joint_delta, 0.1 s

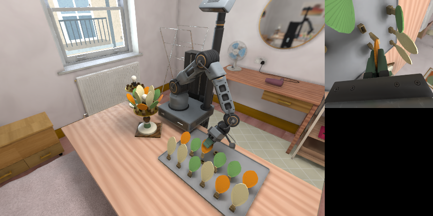R joints -79 37 110 -49 57 33, 250 373 924, 59 -27 -76, 78 -3 62, 2. Torso joints 533. Base. Camera 859 657 1573, -58 -61 -54, -72 70 -1

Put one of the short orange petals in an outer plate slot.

R527456518530537504501 B500500500
